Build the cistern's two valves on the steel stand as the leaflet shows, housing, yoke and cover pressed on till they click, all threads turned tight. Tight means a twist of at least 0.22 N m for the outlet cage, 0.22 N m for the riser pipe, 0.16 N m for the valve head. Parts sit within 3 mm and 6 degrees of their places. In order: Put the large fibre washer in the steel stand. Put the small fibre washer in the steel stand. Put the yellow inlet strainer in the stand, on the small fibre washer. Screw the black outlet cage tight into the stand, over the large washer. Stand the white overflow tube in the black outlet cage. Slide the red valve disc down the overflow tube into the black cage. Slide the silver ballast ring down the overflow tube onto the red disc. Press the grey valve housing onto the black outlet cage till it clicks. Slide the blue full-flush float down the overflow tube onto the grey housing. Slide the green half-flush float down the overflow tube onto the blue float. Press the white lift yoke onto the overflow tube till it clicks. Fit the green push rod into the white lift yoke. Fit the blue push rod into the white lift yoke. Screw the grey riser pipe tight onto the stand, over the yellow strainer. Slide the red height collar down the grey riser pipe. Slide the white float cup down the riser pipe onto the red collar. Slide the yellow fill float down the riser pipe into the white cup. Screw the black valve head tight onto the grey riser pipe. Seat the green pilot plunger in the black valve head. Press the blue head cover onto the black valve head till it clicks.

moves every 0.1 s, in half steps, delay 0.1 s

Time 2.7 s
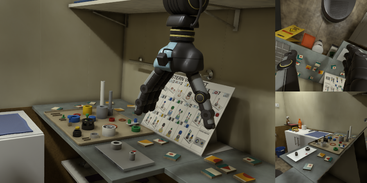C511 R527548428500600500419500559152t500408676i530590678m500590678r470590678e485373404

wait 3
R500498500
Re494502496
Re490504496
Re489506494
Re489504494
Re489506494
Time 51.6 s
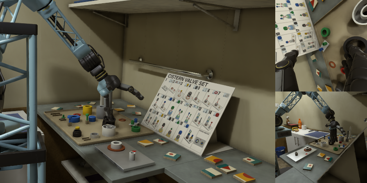C511 R490588590563577507423563491152t500411676i530591678m500591678r470588678e385457526

Ri500498500m500497501
Rt500499500i500496501m500495501
hold
Ri500499500
hold
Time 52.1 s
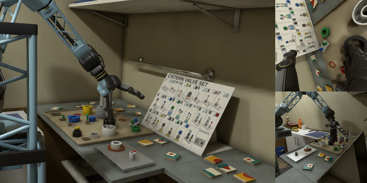C511 R490588590563577507423564491152t500407676i530591678m500590678r470591678e385457526

Ri500504498r500504498
Ri500515493r500514493
Ri500523487r500523488
Ri500528483r500523487
Ri500521485r500516489
Ri500513490r500513490
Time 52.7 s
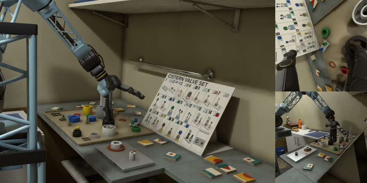C511 R490588590563577507423564491152t500407676i530612667m500590678r470612667e385457526

hold
hold
hold
R502498499
R502494499
R504486500
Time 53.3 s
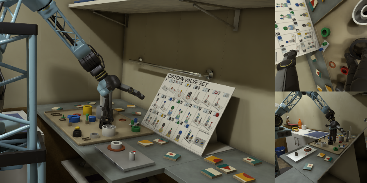C511 R490588590563577507423564491152t500407676i530624657m500590678r470625657e385457526

R503480501
R502472499
R500468500
R500466500
R500472500
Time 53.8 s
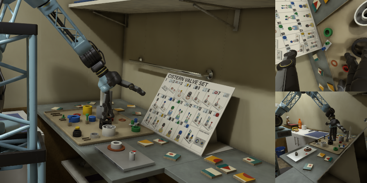C511 R491582590563577507423564491152t500407676i530624657m500590678r470625657e386454522

R500476500
R500482500
R500488500
R500492500
hold
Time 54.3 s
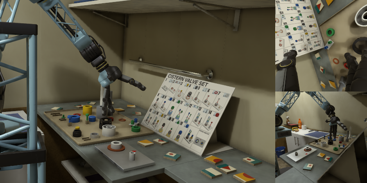C511 R491577590563577507423563491152t500407676i530624657m500590678r470625657e387451519

hold
hold
hold
Ri500496504
Ri500485512
Ri500473518
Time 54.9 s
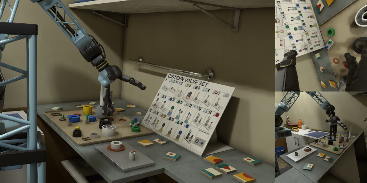C511 R491576590563577507423564491152t500407676i530623658m500590678r470625657e387451518

Ri500471517
Ri500479510
hold
hold
Ri500499501
Rt500502500i500497501m500499500
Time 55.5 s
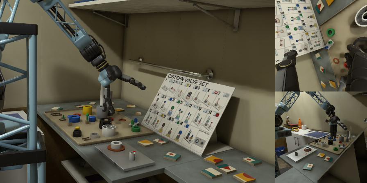C511 R491576590563577507423564491152t500407676i530591678m500590678r470625657e387451518

Rt500505500i500493500m500495500
Rt500508500i500490500m500492500
Rt500510500i500490500m500490500
Rt500511500i500490500m500490500
Rt500509500i500490500m500490500
Rt500507500i500489500m500490500
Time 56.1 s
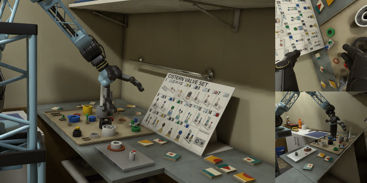C511 R491576590563577507423564491133t500420676i530576678m500577679r470625657e387451518

Rt500506500i500489500m500490500
Rt500506500i500489500m500490500
Rt500507500i500489500m500490500
Rt500508500i500489500m500490500
Rt500508499i500488500m500489500
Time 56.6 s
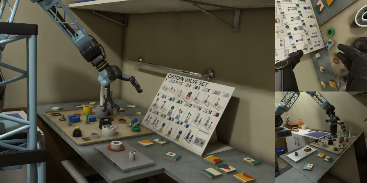C511 R491576590563577507423564491109t500430677i530559678m500562679r470625657e387451518

Rt500509499i500488500m500489500
Rt500509500i500488500m500489500
Rt500510500i500489500m500489500
Rt500510500i500495500m500489500
Rt500510500i500495500m500495500
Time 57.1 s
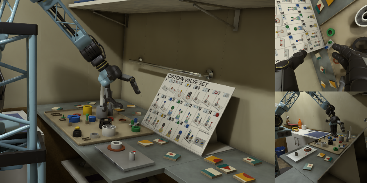C511 R491576590563577507423564491081t500442676i530542678m500546679r470625657e387451518

Rt500510500m500495500
Rt500510500
Rt500506500i500499500m500499500
Rt500502499i500497499m500496499r500499501
Rt500501500i500499500m500499500r500500499
Rt500504500m500499500
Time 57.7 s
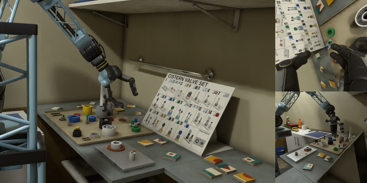C511 R491576590563577507423564491062t500454676i530539678m500539678r470624657e387451518

Rt500502500i500499500m500499500r500501499
Rt500505499i500497499m500496499r500500499
Rt500502500i500501500m500501500r500504496
Rt500502500m500501500r500505496
Rr500503497
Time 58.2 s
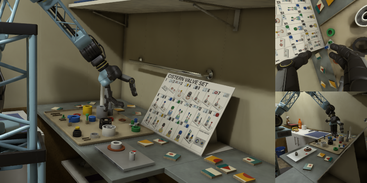C511 R491576590563577507423564491056t500458676i530537678m500537678r470619662e387451518

Rt500501500m500501500r500505496
hold
R501500502500502500500t500503500i500496500m500496500
R501502502501506502500t500507500i500493500m500493500
R502504506500510504500t500510500i500490500m500490500
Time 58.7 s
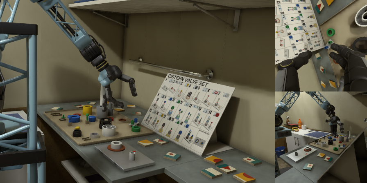C511 R491576590563577507423564492056t500459676i530538678m500538678r470625657e387451518

R505506507500516506500t500512500i500490500m500494500
R508508510499522509500t500505500i500495500m500495500
R510510513501530513500t500505500i500496500m500496500
R510510513502534514500t500502500m500497500r500499501
R511512515502534516500t500505499i500496499m500496499r500496504
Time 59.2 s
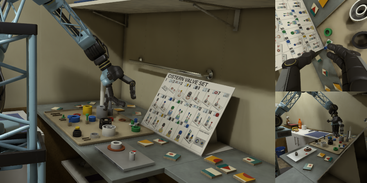C511 R492578592558581497419559505035t500470676i530527678m500528678r470625657e392454522

R508514514502534516500t500502500i500499500m500499500r500499500
R509514516504534516500t500502500i500498500m500498500
R507514517504534516500t500500501i500501500m500500501r500503497
R505514517506534515500r500503497
R505516517506534515500i500501500r500503497
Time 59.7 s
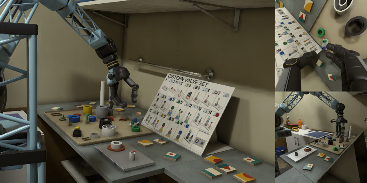C511 R494581596544588484417547531029t500473676i530525678m500525678r470620661e402461529

R503518518508534514500r500503497
R501518517510534513500r500503497
R499520518510534513500r500506494
R495520519510534513500e527528519
R496520521512534512500e526524515
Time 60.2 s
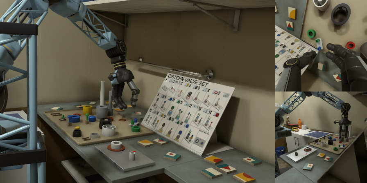C511 R494586600527594479426534558030t500472676i530525678m500525679r470618663e411468535

R493520520514534512500e524520512
R491520521514534512500
R491522521514534512500
R490522522515534509500
R489522520516534508500
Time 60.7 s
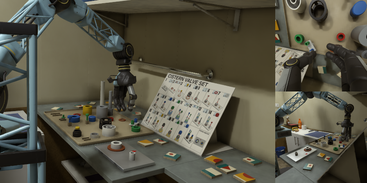C511 R492591606513598483442522579030t500472676i530526678m500525679r470619662e417474538

R487522521516534508500
R487522521516532506500
R488520518513528505500
R488514514512524504500
R492512512512520502500
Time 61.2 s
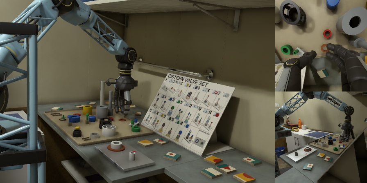C511 R488597612502600494469507595030t500472676i530526678m500525679r470619662e419475538

R493508509509514501500
R496506506505508502500
R497502503503504501500
R500502500
hold
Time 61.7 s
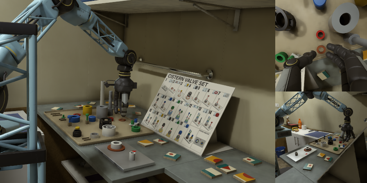C511 R487599614500600500480500598030t500472676i530526678m500525679r470619662e419475538

hold
hold
hold
R500506500
R502516499
R502526499
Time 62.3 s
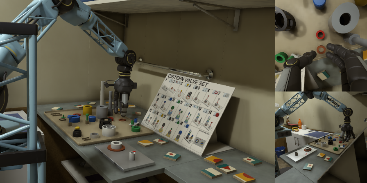C511 R487600614501600500481500598030t500472676i530526678m500525679r470619662e419475538

R500530500
R500524500
R500514500
R500506500
hold
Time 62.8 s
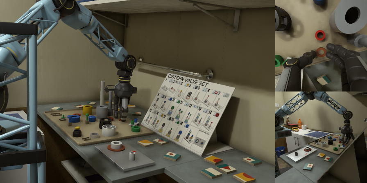C511 R487606614500600500481500598030t500472676i530526678m500525679r470619662e420478540

hold
Rt500500499
R498502501m500500499
hold
R500502500
Rm500501500
hold
hold
R500502500
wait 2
Rt500499501i500501501
R500500500500500500500t500500501i500499501m500499501
Rt500504500i500496500m500496500
Rt500505500i500495500
Rt500505500i500494500m500495500
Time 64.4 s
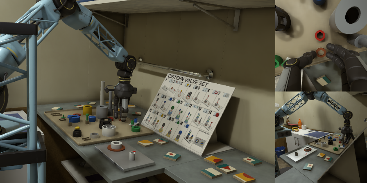C511 R487606614500600500481500598029t500473676i530525678m500525678r470619662e421478540

Rt500505500i500495500m500495500
Rt500505500i500495500m500501500
Rt500505500i500495500m500501500
Rt500505500i500495500
Rt500505500i500495500
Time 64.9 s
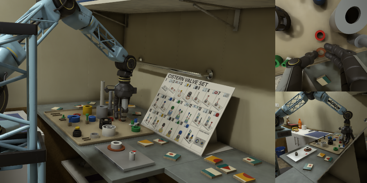C511 R487606614500600500481500598021t500478676i530517678m500522678r470619662e421478540

Rt500506500i500495500
Rt500506500i500495500
Rt500506500i500495500
Rt500506500i500496500
Rt500501500i500499500
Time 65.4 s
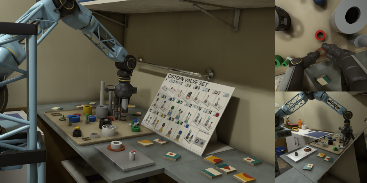C511 R487605614500600500481500598015t500486676i530510678m500524678r470619662e421478540

Rt500503498i500498499m500496499r500505496
Rt500505497i500497498m500494498r500501499
Rt500507497i500495498m500492498r500496503
Rt500507497r500492506
Ri500498499r500493505
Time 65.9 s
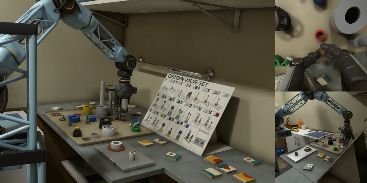C511 R487606614500600500481500598014t500487676i530505677m500524678r470617663e421478540

Rr500497502
Rr500499500
hold
R500498500
R500492500
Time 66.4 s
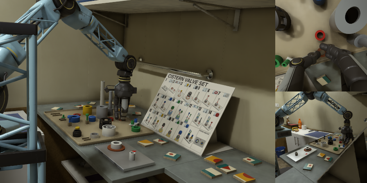C511 R487606614500600500481500598014t500487676i530503676m500524678r470604673e421478540

R500480496
R498464486
R500456463
R503458434500498500500e486448462
R508464410
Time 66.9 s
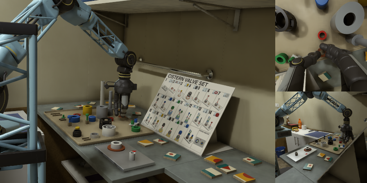C511 R487600611500600500480500598014t500487675i530503676m500524679r470602674e420473536

R508470395498496501500
R512478389498496501500
R516484387498496501500
R518488386
R520492386498496501500
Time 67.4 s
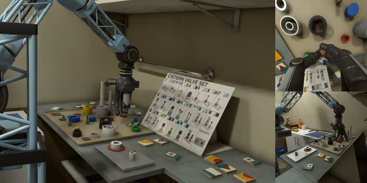C511 R490593585500600501477499597014t500487675i530503676m500524679r470602674e419458522

R522496387
R525498388498496501500e510470452
R523500389
R523502389498496501500
R523504389
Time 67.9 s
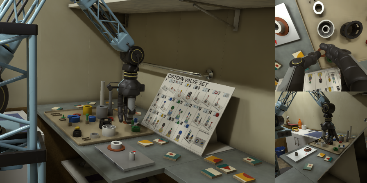C511 R495592559500600501475499597014t500487675i530503676m500524679r470602674e422448508

R525504388500496500500
R522506387
R522504387500496500500
R523506389498496501500
R523506389497496499500
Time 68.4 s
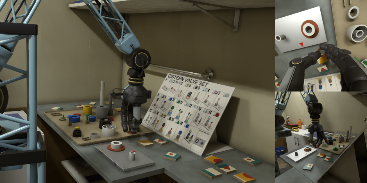C511 R502593528500600501471499596014t500487675i530503676m500524679r470602674e428442495

R520506392e517490467
R518506402500498500500e516492470
R516506418500496500500e517494473
R513506432
R510502450
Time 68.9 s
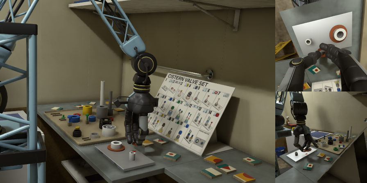C511 R507595504500600501469499595014t500487675i530503676m500524679r470602674e432439485

R505502470498500501500
R503502486
R501500493
R500500496
hold
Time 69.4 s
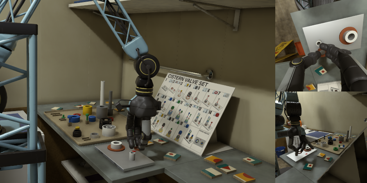C511 R509595495500600500468500595014t500488675i530503676m500524679r470602674e434439483

hold
hold
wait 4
R494500496
R489500489
R480500482502500499500
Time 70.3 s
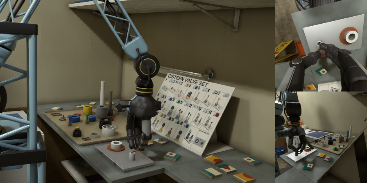C511 R509596495500600500468500595014t500488675i530503676m500524679r470602674e434439483

R474500478504500498500
R474500478
R480502484
R490506491
R497508497
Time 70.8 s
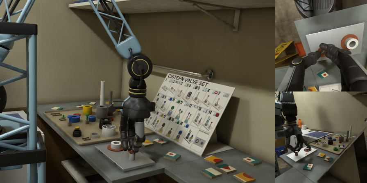C511 R503596490501600502468498595014t500487675i530503676m500524679r470602674e432436478

R499508498
R500508500
R500506500
R500504500
hold
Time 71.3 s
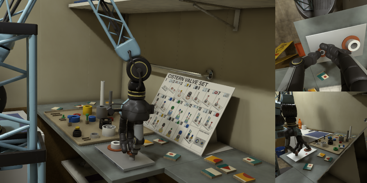C511 R503598489501600502468499595014t500487675i530503676m500524679r470602674e433437479

hold
hold
R500502500
hold
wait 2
Rm500492497r500506497
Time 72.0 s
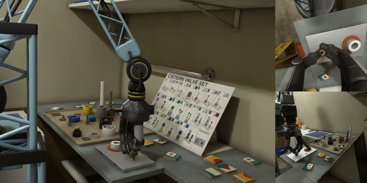C511 R503598489501600502468499595014t500487675i530503676m500524679r470602674e433437479

Rt500501499i500505501m500494498r500509494
Rt500492500i500514502m500497499r500516489
Rt500487500i500520502m500500499r500511492
Rt500486501r500514489
Rt500491501m500502500
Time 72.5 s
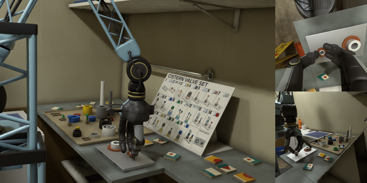C511 R503598489501600502468498595020t500480675i530518678m500523678r470616664e433437479

Ri500504500m500501500
hold
Rt500499500
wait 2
R500492500
R500486500
R498484501
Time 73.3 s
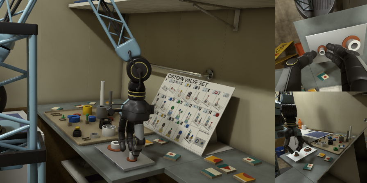C511 R503597489501600502468498595028t500473676i530524678m500524678r470624658e433437479

R498486501
hold
hold
hold
Ri500501500
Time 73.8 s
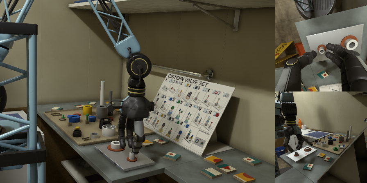C511 R503595490501600502468498595028t500473676i530524678m500524678r470624658e431436477

Rt500491503i500510503m500510503r500496503
Rt500469507i500530506m500530506r500487510
Rt500448503i500552503m500552503r500475516
Rt500443497i500553498m500553498r500479513
Rt500460494i500534495m500534495r500488506
Rt500478494i500519495m500519495r500498500
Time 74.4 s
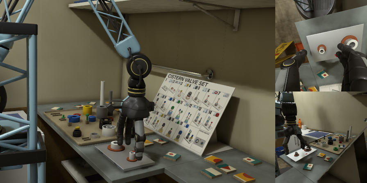C511 R503595490501600502468499595118t500430682i530571683m500571683r470597677e431436477

Rt500489496r500503497
R500500500501498497500t500494498
Rt500499499i500500499m500500499r500499498
R499498498500500500500t500505500i500495500m500495500r500496498
Rt500509500i500492500m500492500r500492498
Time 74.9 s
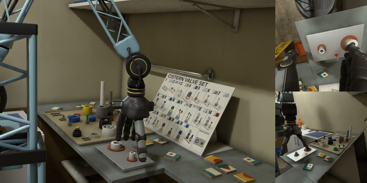C511 R503595490502600502467498594152t500407676i530590678m500589678r470590680e431436477

R500500500t500510500i500490500m500490500r500492498
Rt500510499i500490499m500490499r500493498
Rt500508499i500490499m500490499r500492499
Rt500507499i500490499m500490499r500491499
Rt500506500i500489500m500489500r500490500
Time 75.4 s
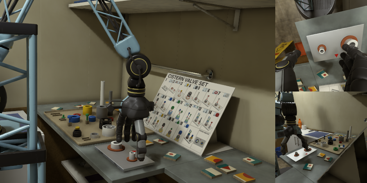C511 R503595490501600502467498595130t500422676i530574678m500574678r470576678e431436477

Rt500507500i500489500m500489500r500489500
Rt500508500i500489500m500489500r500489500
Rt500508499i500489500m500489500r500488500
Rt500508499i500494500m500494500r500489500
Rt500509499i500494500m500494500r500495500
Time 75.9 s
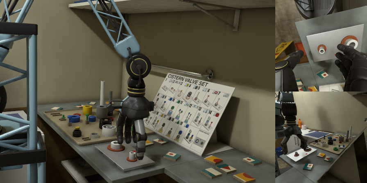C511 R503595490501600502467498595103t500431676i530558678m500558678r470560678e431436477

Rt500509500r500496500
Rt500506500i500499500m500499500r500499500
Rt500501500i500497500m500497500r500496500
Ri500499500m500499500r500499500
Rt500503500
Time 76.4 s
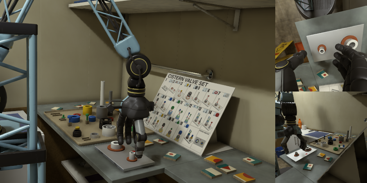C511 R503595490501600502467498595089t500440676i530552678m500552678r470552678e431436477

Rt500502500r500499500
Rt500505500i500498500m500498500r500498500
Rt500503500i500500501m500500501r500501500
Ri500499500m500499500r500499500
Rt500502500i500501500m500501500r500501500
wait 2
R494498507500498500500t500504500i500496500m500496500r500496500
R485494515500494500500t500507500i500492500m500492500r500493500
R469490530502488499500t500510500i500489500m500489500r500490500
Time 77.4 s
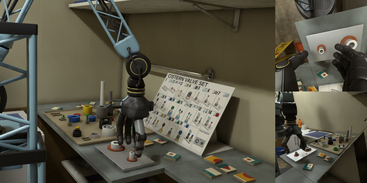C511 R502595490501600502467498594081t500446676i530550678m500550678r470550678e430436477

R458486544503484501500t500511500i500488500m500488500r500489500
R445484560503478501500t500512500i500488500m500488500r500488500
R433486573501474502500t500512500i500488500m500488500r500488500
R427490580503472503500t500512500i500488500m500488500r500488500
R425494581503472503500t500511500i500495500m500495500r500495500
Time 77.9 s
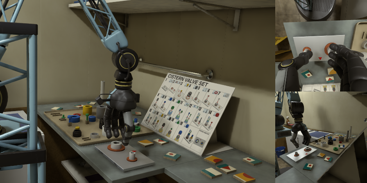C511 R491592502500600503453497588052t500460676i530535678m500535678r470536678e422433475

R428498582503472503500t500505500i500495500m500495500r500495500
R426500583502470504500t500505500r500497500
R426504583502470504500t500501500i500498500m500498500r500498500
R428504582503470503500t500505499i500497499m500497499r500497499
R428504582504472505500t500502500i500499500m500499500r500499500
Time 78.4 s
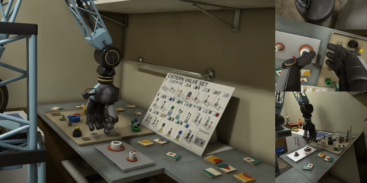C511 R472592523497600504432495573034t500470676i530527678m500527678r470527678e416432478

R429504584504472505500t500502500i500499500m500499500r500499500
R429506584502472504500t500500501i500501501m500501501
R428508582502470504500
R435510573502472504500
R443510565503476503500e490512532
